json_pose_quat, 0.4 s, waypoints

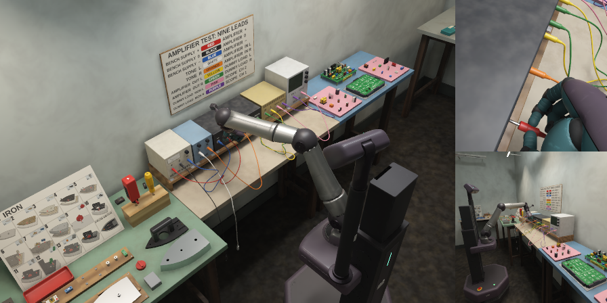R 666 69 909, 30 19 -94, -4 -98 -21, 0, tips 17 35 106, 19 54 108, 7 45 62, -10 43 56, -22 41 51. Base. Camera -492 981 2113, 60 -47 -65, -65 -75 -6
{"arm": {"position": [0.666, 0.069, 0.909], "rotation": [0.101, -0.983, 0.034, -0.149], "gripper": 0.000, "thumb": [0.017, 0.035, 0.106], "index": [0.019, 0.054, 0.108], "middle": [0.007, 0.045, 0.062], "ring": [-0.010, 0.043, 0.056], "little": [-0.022, 0.041, 0.051]}, "base": [0.000, 0.000, 0.000]}

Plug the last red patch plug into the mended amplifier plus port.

{"arm": {"position": [0.669, 0.069, 0.910], "thumb": [0.019, 0.042, 0.103], "index": [0.021, 0.046, 0.102], "middle": [0.007, 0.045, 0.063], "ring": [-0.010, 0.042, 0.056], "little": [-0.021, 0.041, 0.051]}}
